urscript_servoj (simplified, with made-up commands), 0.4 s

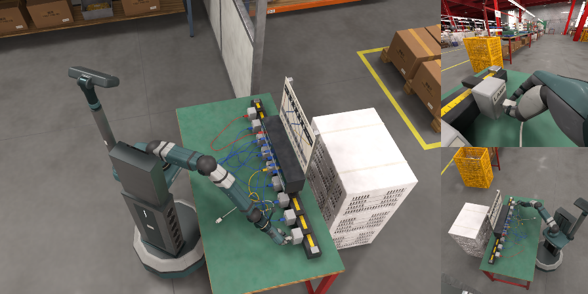R joints 96 65 72 -12 56, 19 -778 42, 45 -50 -74, -73 -68 2, 5, tips 15 32 124, 16 59 125, 6 45 63. Torso joints 628. Base. Camera -821 -848 1874, 53 28 -80, 44 -90 -2
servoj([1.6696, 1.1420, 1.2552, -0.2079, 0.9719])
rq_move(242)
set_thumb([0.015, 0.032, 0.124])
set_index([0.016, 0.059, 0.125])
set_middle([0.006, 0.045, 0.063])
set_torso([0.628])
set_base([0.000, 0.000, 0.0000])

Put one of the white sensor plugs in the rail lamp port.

servoj([1.6569, 1.1656, 1.2119, -0.1873, 0.9725])
rq_move(255)
set_thumb([0.020, 0.057, 0.114])
set_index([0.020, 0.034, 0.114])
set_middle([0.007, 0.045, 0.063])
set_base([0.000, 0.000, -0.0006])
